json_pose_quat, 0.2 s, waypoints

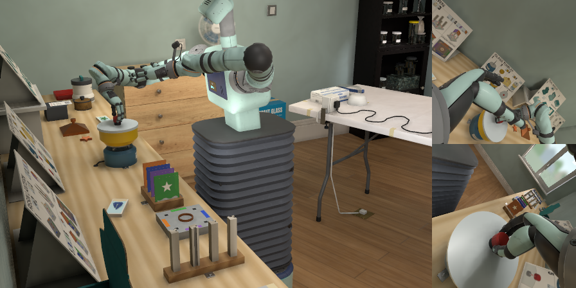R 496 -103 189, 0 -1 -100, -23 97 0, 25, tips 12 21 104, 17 58 105, 3 59 105. L 432 84 413, 28 -96 -5, -90 -28 33, 81, tips 13 10 103, 18 -89 104, 3 -89 105. Base. Camera 923 1859 783, -38 -86 -34, -91 41 -2
{"right": {"position": [0.496, -0.103, 0.189], "rotation": [0.001, 0.114, -0.993, 0.002], "gripper": 0.025, "thumb": [0.012, 0.021, 0.104], "index": [0.017, 0.058, 0.105], "middle": [0.003, 0.059, 0.105]}, "left": {"position": [0.432, 0.084, 0.413], "rotation": [0.499, 0.645, -0.331, 0.475], "gripper": 0.081, "thumb": [0.013, 0.010, 0.103], "index": [0.018, -0.089, 0.104], "middle": [0.003, -0.089, 0.105]}, "base": [0.000, 0.000, 0.000]}

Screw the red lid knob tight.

{"right": {"position": [0.496, -0.104, 0.190], "rotation": [0.002, -0.117, -0.993, 0.002], "gripper": 0.010, "thumb": [0.014, 0.039, 0.099], "index": [0.017, 0.047, 0.101], "middle": [0.003, 0.053, 0.102]}, "left": {"position": [0.431, 0.083, 0.413]}}
